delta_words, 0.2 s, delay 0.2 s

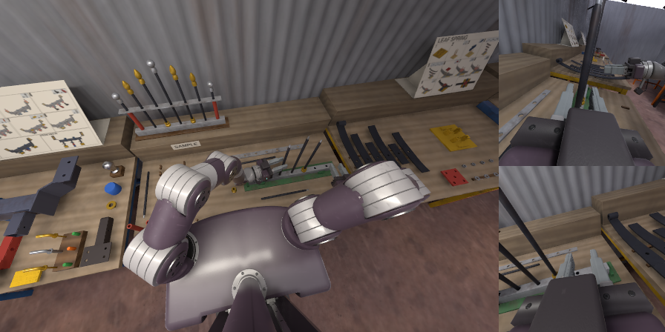R 418 717 390, -6 22 97, 100 0 6, 32. L 162 717 413, 94 -2 35, 35 0 -94, 32. Base. Camera 902, 0 87 48, 100 0 0

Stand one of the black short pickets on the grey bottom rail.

R up 1 away 1 tipnear 2 cw 1 tipright 1 L left 6 down 1 near 2 tipaway 0 B500500500
